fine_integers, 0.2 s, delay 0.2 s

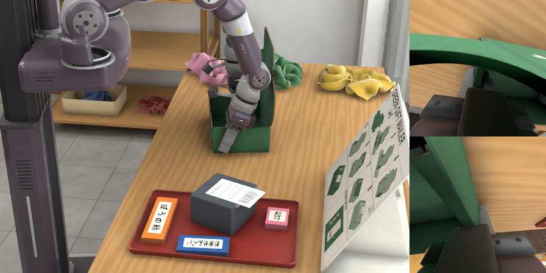R 399 -117 21, -38 0 -93, -2 -100 1, 13. L 452 107 33, 1 -3 -100, -1 -100 3, 22. Base. Camera 262 -1771 896, 5 89 -45, 100 -5 0
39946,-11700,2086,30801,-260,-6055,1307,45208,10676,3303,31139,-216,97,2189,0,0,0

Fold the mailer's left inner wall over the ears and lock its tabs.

39513,-11634,1445,30586,-155,-7131,383,41597,11161,3006,31098,-197,-5038,3636,-7,3,1
